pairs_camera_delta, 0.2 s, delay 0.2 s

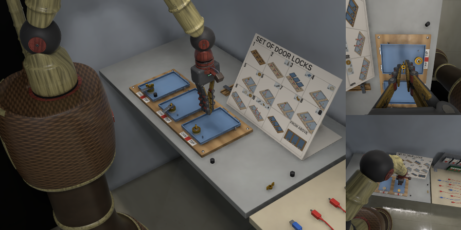R 128 -30 1718, 11 79 60, -82 42 -40, 11. Base. Camera 1959, -10 -79 -61

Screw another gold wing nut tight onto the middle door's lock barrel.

position x=-84 y=-33 z=+58 rotation rx=-4.8 ry=-35.3 rz=-26.1 grip=-11
